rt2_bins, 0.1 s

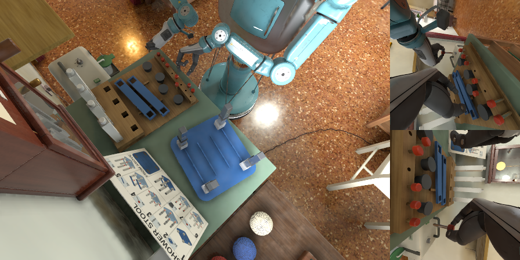R 457 -301 896, 20 -71 -68, 98 19 9, 4, tips 15 34 124, 16 60 125, 7 45 63. L 462 -92 901, 63 19 -75, -23 97 6, 16, tips 15 -25 125, 16 -68 126, 6 -44 74. Base. Camera 895 247 1732, -29 -15 -95, -63 77 7

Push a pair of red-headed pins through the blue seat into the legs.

0 127 130 130 128 132 130 255 128 128 128 128 128 128 128 128 128 130 123 122 128 126 128 212 128 128 128 128 128 128 128 128 128 128 128 128
